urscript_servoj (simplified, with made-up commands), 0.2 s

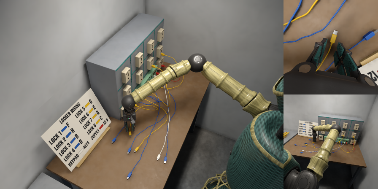R joints 108 13 61 80 -64 -68 -68, 825 73 48, -3 4 -100, 82 58 0, 32. Torso joints 546. Base. Camera 295 818 1265, 36 -61 -71, -86 -51 0
servoj([1.8805, 0.2258, 1.0601, 1.3985, -1.1231, -1.1941, -1.1828])
rq_move(182)
set_torso([0.546])
set_base([0.000, 0.000, 0.0000])

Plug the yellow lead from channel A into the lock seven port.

servoj([1.8673, 0.2196, 1.0514, 1.4019, -1.1394, -1.1770, -1.1710])
